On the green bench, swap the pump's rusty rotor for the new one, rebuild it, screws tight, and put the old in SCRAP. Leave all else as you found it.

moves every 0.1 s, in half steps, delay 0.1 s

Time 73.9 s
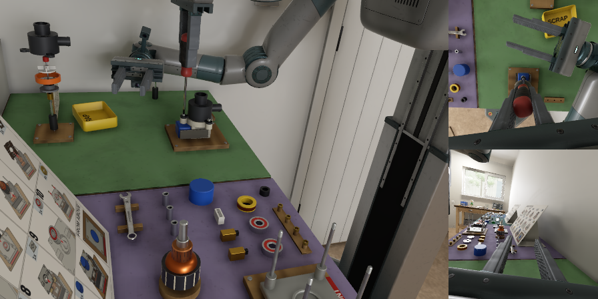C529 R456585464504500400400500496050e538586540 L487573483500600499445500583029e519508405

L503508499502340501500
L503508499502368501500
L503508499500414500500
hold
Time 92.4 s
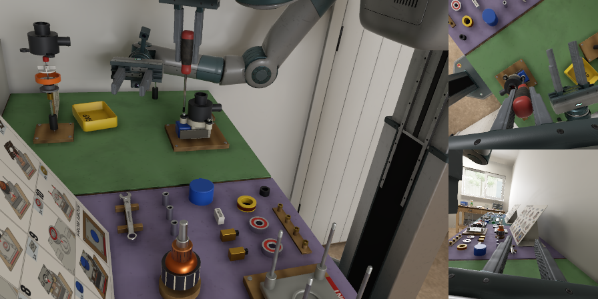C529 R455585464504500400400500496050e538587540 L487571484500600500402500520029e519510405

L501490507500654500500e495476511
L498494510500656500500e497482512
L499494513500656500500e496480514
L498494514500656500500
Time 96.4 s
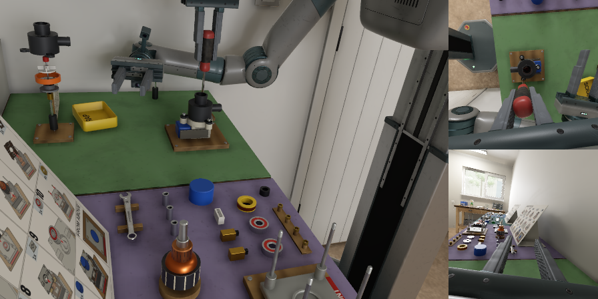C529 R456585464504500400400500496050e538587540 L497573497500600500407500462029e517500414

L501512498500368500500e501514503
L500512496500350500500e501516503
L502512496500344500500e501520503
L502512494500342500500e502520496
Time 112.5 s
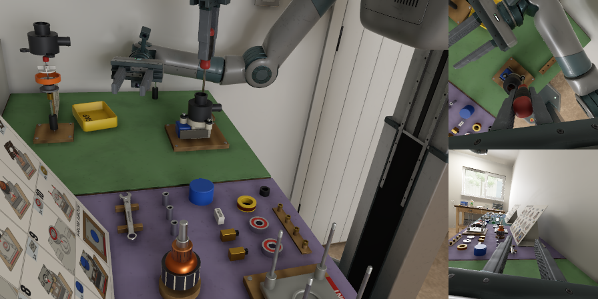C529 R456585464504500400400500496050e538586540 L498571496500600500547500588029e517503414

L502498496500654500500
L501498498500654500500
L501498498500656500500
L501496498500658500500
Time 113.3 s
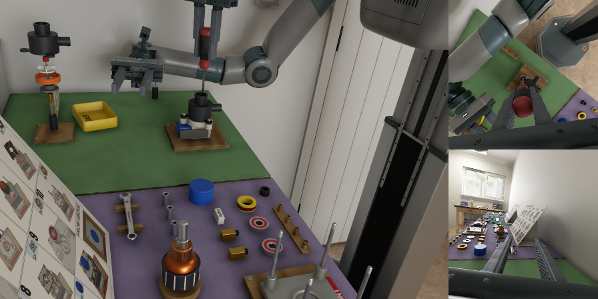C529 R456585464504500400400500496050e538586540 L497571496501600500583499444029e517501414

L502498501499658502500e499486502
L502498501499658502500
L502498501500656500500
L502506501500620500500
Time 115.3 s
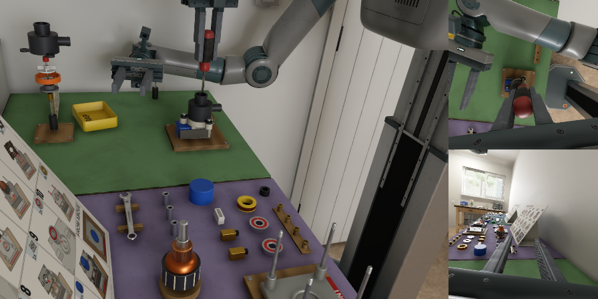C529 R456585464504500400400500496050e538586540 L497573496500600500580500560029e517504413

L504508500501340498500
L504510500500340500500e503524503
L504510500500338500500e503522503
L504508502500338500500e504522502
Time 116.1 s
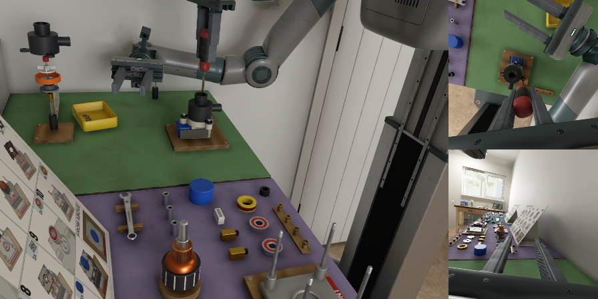C529 R456585464504500400400500496050e538586540 L497573497500600500430500571029e518509415

L501508498502368501500e505530504
L501508498500414500500e504520502
hold
hold
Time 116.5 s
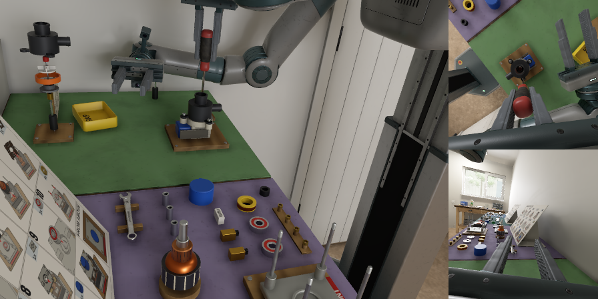C529 R456585464504500400400500496050e538586540 L497573497500600500401500514029e519513415

hold
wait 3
L503498497
L503488499500506500500e498486499
L503486497500546500500e493458495
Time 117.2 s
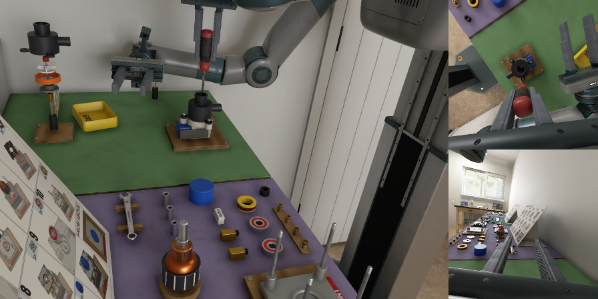C529 R456585464504500400400500496050e538587540 L497573497500600500401500511029e519513415

L505486498500592500500e492448492
L505490498500630500500e494456493
L506496496500648500500e496476498
L506498496500654500500
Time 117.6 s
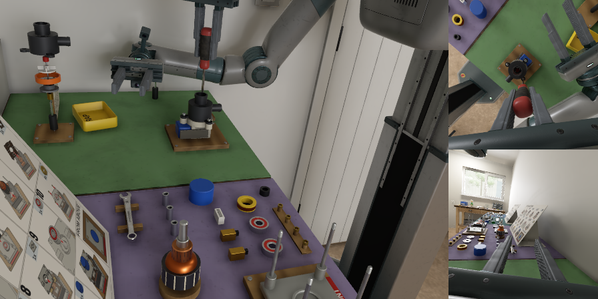C529 R456585464504500400400500496050e538587540 L497571497500600500411500546029e518507414

L504498495500656500500
L503498497500658500500e498484499
L503498497501658498500
L503498497500658500500
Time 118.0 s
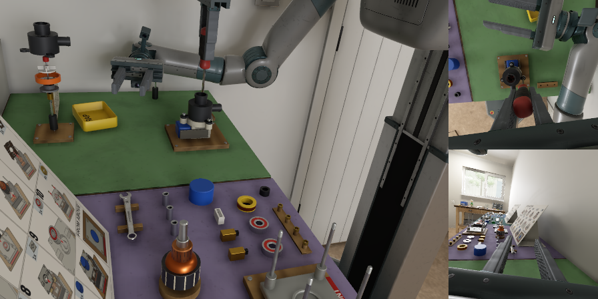C529 R456585464504500400400500496050e538587540 L498571497500600500474500597029e517504414

L502498496500658500500
L502496496500658500500
L502496496500656500500
L502498496500654500500
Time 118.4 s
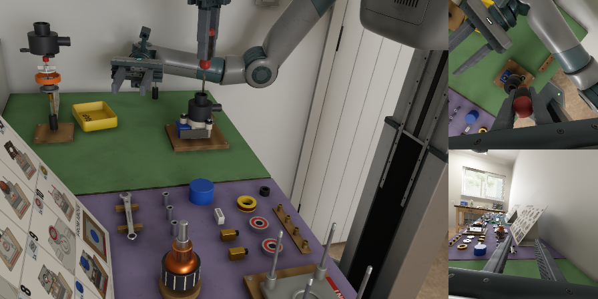C529 R456585464504500400400500496050e538587540 L498571496500600500556500583029e517503414

L502498496500654500500
L501498498500656500500
L501498498500658500500
L501498498500658500500
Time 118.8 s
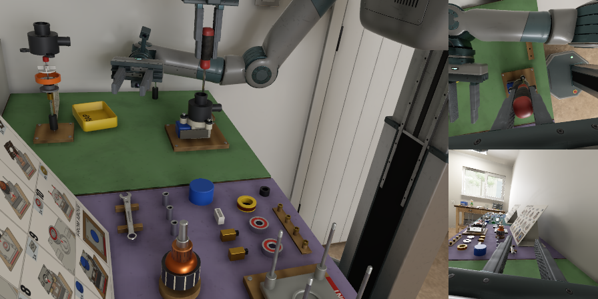C529 R456585464504500400400500496050e538587540 L497571496501600500599499515029e517502414

L501498498502658501500
L500498500502658501500e498488504
L500498500502658501500
L500496500500658500500
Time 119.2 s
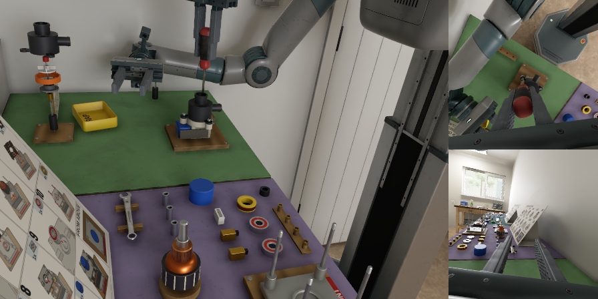C529 R456585464504500400400500496050e538587540 L497571496500600500576499435029e517501414

L502496501500658500500
L504498502500656500500
L504506502502620501500
L504516502
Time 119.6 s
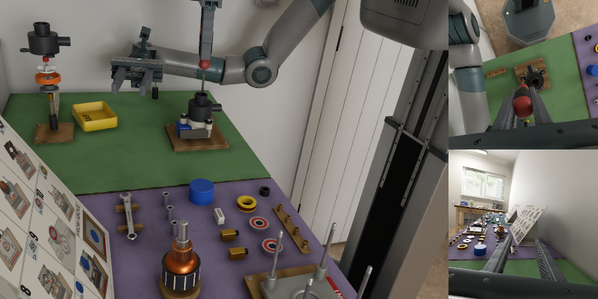C529 R456585464504500400400500496050e538587540 L497571496500600499502499400029e517499414

L503518499500494500500e501512503
L503512497500428500500e500510504
L502512494500378500500e501510498
L502510494500354500500
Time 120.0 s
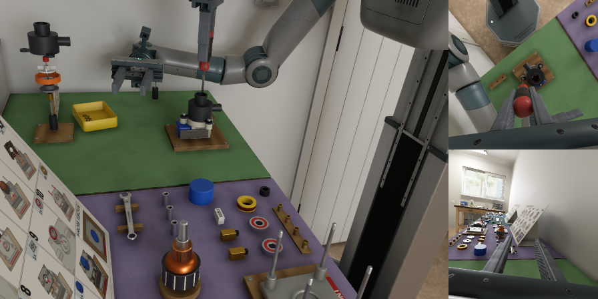C529 R456585464504500400400500496050e538586540 L497573497500600500485500401029e517500414

L504510495500346500500
L504510495498342499500
L506510496498342499500
L506510496501340498500e501520503
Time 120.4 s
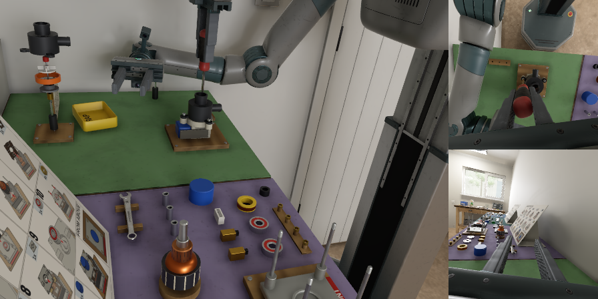C529 R456585464504500400400500496050e538586539 L497573496500600500559500419029e517501414

L506508496501340498500e502516496
L506508496501340498500
L506508496501342498500
L507508499501344498500
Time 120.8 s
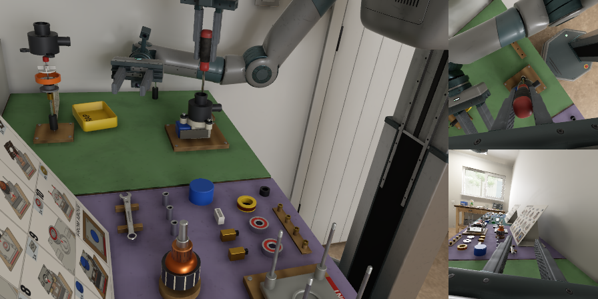C529 R456585464504500400400500496050e538586539 L497573496500600500600500490029e517503414

L507508499501346498500e500510504
L506508500501344498500e500506504
L506508500501344498500e500506504
L504508500501342498500e501514503
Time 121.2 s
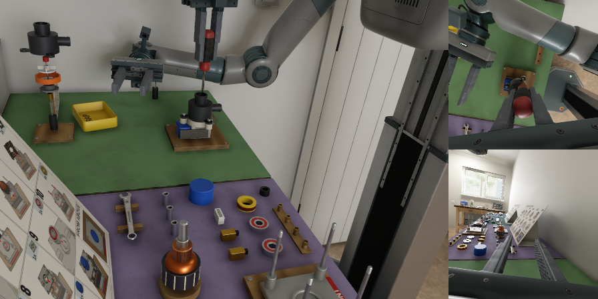C529 R456585464504500400400500496050e538586540 L497573496499600500575500567029e518504414

L504508500501342498500e502522505
L504508500501340498500e503524503
L504508502501340498500e504524502
L502508501501340498500
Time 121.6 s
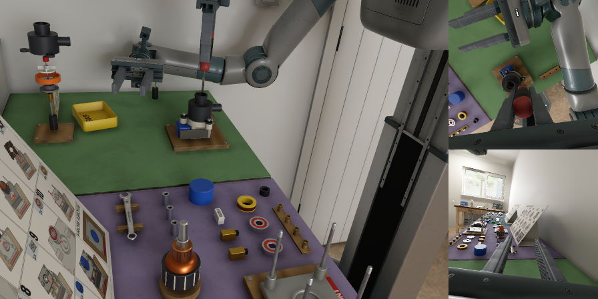C529 R456585464504500400400500496050e538586540 L498573497500600500501500600029e518506414

L502508501503340499500
L502508501502340501500
L502508501502342501500
L500508500500370500500e504524506
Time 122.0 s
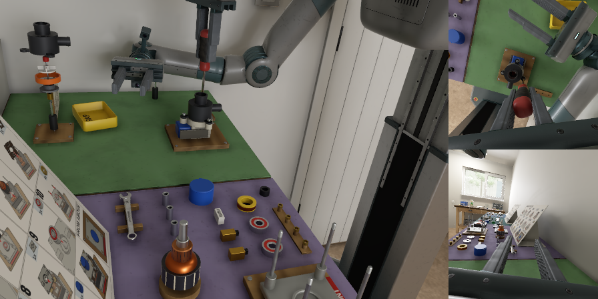C529 R456585464504500400400500496050e538586540 L498573497500600500425500567029e518509415

L501508498500416500500e503514499
hold
hold
hold
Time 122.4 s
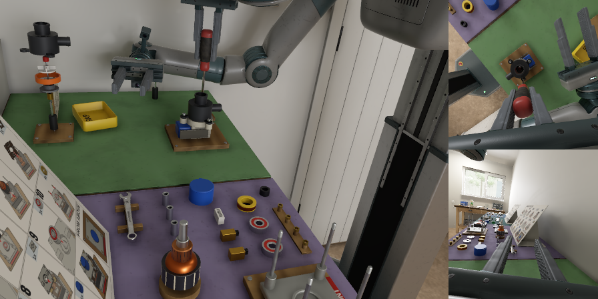C529 R456585464504500400400500496050e538586539 L497573497500600500402500517029e518511415

hold
L503506499
L503496499
L503480499
L503450499
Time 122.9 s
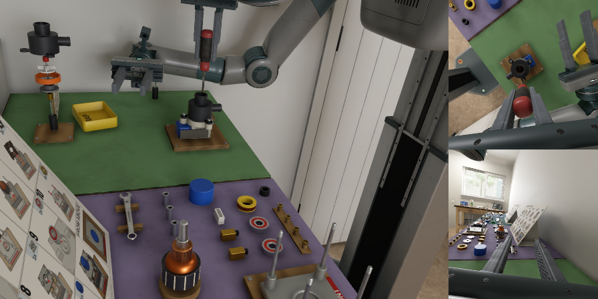C529 R456585464504500400400500496050e538587540 L497573497500600500401500516029e518511415

L500420494502502501500
L488404478500520500500
L468406456500540500500
L445438434500558500500
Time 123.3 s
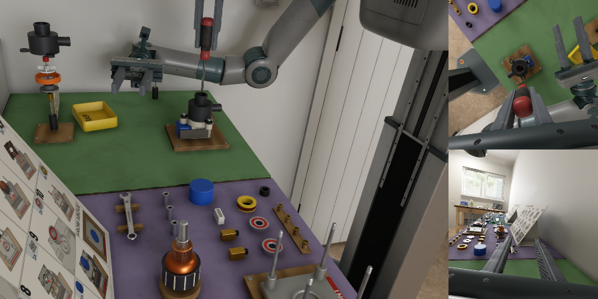C529 R456585464504500400400500496050e538587540 L497564496500600500402499517029e518506414

L429478416500570500500
L419520403500578500500
L413548396500584500500
L412564394500586500500e508518445
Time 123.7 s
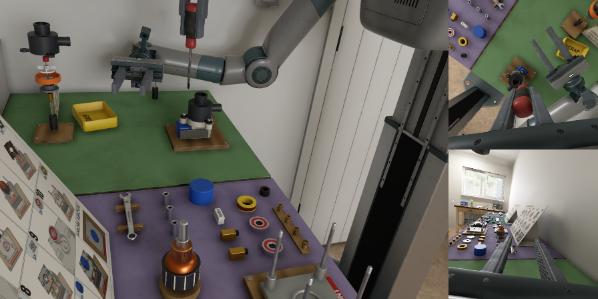C529 R456585464504500400400500496050e538587540 L487557485500600500413500549029e517501407

L413568392500588500500
L413570392500588500500
L414570395502588501500
L419568399502584501500
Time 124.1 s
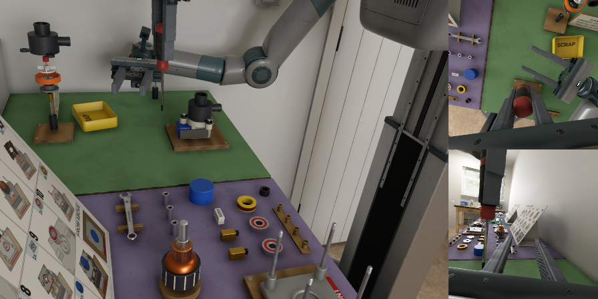C529 R456585464504500400400500496050e538587540 L472568469501600500445500583029e519504398

L424562407501578503500
L440548425499562502500
L457534443499546502500
L477520467499528502500
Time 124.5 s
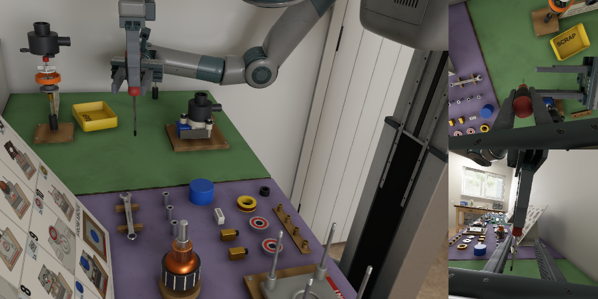C529 R456585464504500400400500496050e538587540 L459578455502600501484499599029e520508395

L490508483
hold
hold
hold
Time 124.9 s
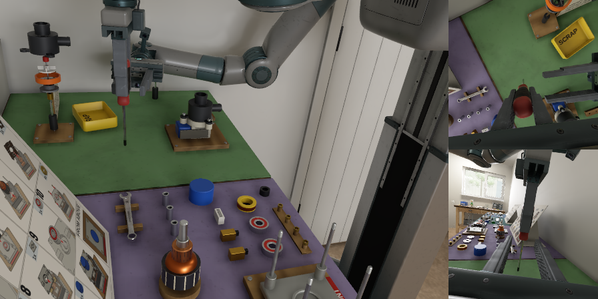C529 R456585464504500400400500496050e538587540 L456581451501600500496500600029e520509395

hold
R503498482
R504498465
R507496442 L504496500500502500500
R508496430
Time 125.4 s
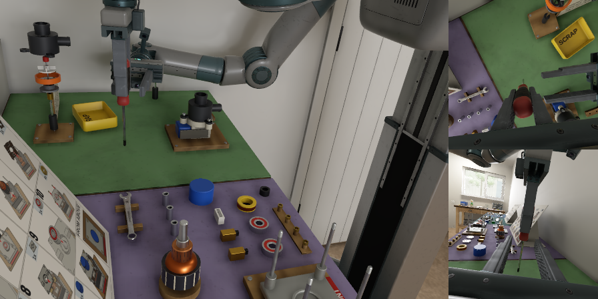C529 R456585462504500400400500496050e538587539 L456581451501600500496500600029e520509395

R506496433
R506496444 L503498499500500500500
R504498458 L503498499
R504498469
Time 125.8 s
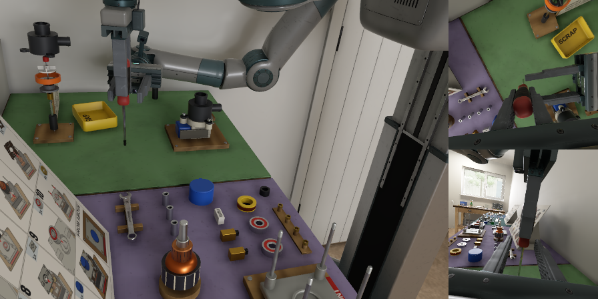C529 R456585452504500400400500496050e538587533 L456581451501600500497500600029e520509395

R504498480
hold
hold
hold
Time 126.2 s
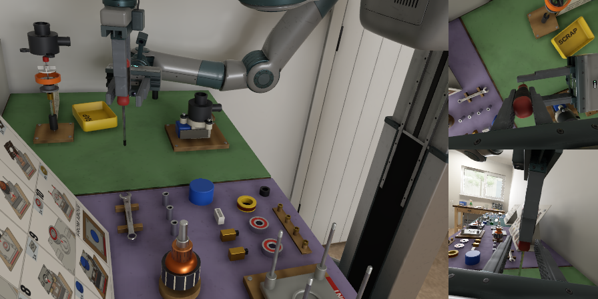C529 R456585448504500400400500496050e538587531 L456581451501600500497500600029e520509395

R503496499500500500460
R503496499500500500460
R503496499500500500460
R505496498499500502490
